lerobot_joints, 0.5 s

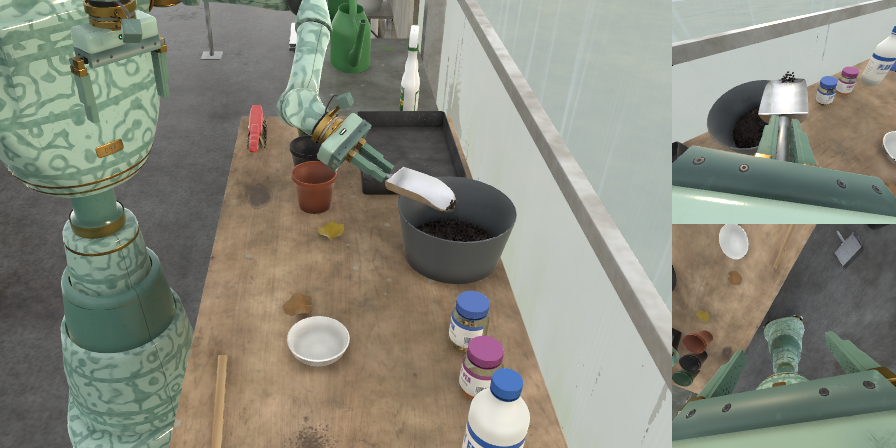R joints 126 23 -105 91 -94 108 -151, 437 -89 443, 0 0 -100, 0 -100 0, 110. L joints 85 50 -114 101 25 -73 -67, 600 327 210, 87 24 -44, 14 -95 -27, 16. Torso joints 482. Camera 1295 -531 872, -56 59 -58, 72 69 1
{"right_j1.pos": 125.6, "right_j2.pos": 22.7, "right_j3.pos": -105.2, "right_j4.pos": 90.8, "right_j5.pos": -93.9, "right_j6.pos": 108.0, "right_j7.pos": -151.0, "right_grip.pos": 100, "left_j1.pos": 84.7, "left_j2.pos": 49.9, "left_j3.pos": -114.5, "left_j4.pos": 100.5, "left_j5.pos": 24.6, "left_j6.pos": -72.6, "left_j7.pos": -67.2, "left_grip.pos": 14, "t1.pos": 482.2}

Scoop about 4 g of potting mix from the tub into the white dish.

{"right_j1.pos": 125.7, "right_j2.pos": 22.8, "right_j3.pos": -105.2, "right_j4.pos": 90.8, "right_j5.pos": -93.8, "right_j6.pos": 108.1, "right_j7.pos": -151.1, "right_grip.pos": 100, "left_j1.pos": 83.1, "left_j2.pos": 42.6, "left_j3.pos": -113.2, "left_j4.pos": 104.9, "left_j5.pos": 27.2, "left_j6.pos": -77.4, "left_j7.pos": -67.4, "left_grip.pos": 8, "t1.pos": 481.5}
